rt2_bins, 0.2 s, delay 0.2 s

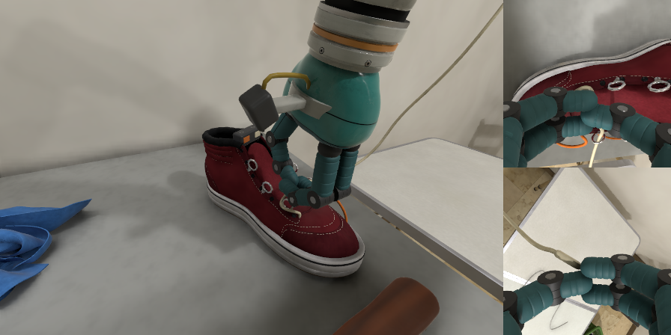R 455 -439 1188, 44 -24 -86, 71 -49 50, 0, tips 0 -5 129, 12 3 130, -12 3 130. L 398 -109 907, 25 10 -96, 92 30 27, 0, tips 0 4 129, 12 -1 130, -12 -2 131. Base. Head -12 30. Camera 197 -19 1060, 85 -18 -50, -21 -98 0

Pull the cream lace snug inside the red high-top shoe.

0 128 132 124 128 128 128 255 128 128 128 128 128 128 128 128 128 129 132 126 127 134 145 255 128 128 128 128 128 128 128 128 128 128 128 128 128 128
